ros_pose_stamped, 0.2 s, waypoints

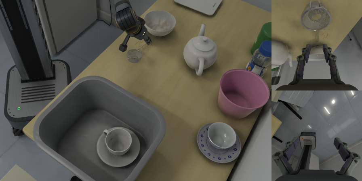R 641 -216 243, 0 0 -100, 0 -100 0, 106. L 325 581 83, -39 40 -83, -72 -69 0, 41. Camera 1181 339 940, -56 15 -81, 19 98 5
right_pose: {position: {x: 0.6414, y: -0.2160, z: 0.2431}, orientation: {x: 1.000, y: 0.000, z: -0.001, w: 0.001}}
right_gripper: {position: 0.1060}
left_pose: {position: {x: 0.3250, y: 0.5806, z: 0.0827}, orientation: {x: -0.880, y: 0.375, z: 0.270, w: 0.113}}
left_gripper: {position: 0.0408}

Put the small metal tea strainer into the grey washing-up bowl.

right_pose: {position: {x: 0.6414, y: -0.2158, z: 0.2431}, orientation: {x: 1.000, y: 0.000, z: 0.000, w: 0.000}}
left_pose: {position: {x: 0.3216, y: 0.5814, z: 0.0482}, orientation: {x: -0.882, y: 0.369, z: 0.270, w: 0.112}}
left_gripper: {position: 0.0339}
